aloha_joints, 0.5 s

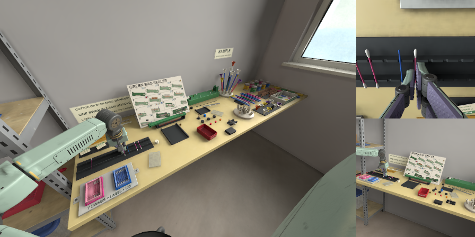R joints -55 98 89 110 94 80 125, 754 0 32, 24 0 -97, 1 100 0, 1. Torso joints 570. Base. Camera 231 -44 555, 69 -41 -59, -51 -86 0
[-0.963, 1.707, 1.558, 1.916, 1.636, 1.398, 2.175, 0.01, 0.570, 0.000, 0.000, 0.000]

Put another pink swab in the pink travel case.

[-1.031, 1.718, 1.507, 1.966, 1.605, 1.430, 2.194, 0.00, 0.571, 0.000, 0.000, 0.000]
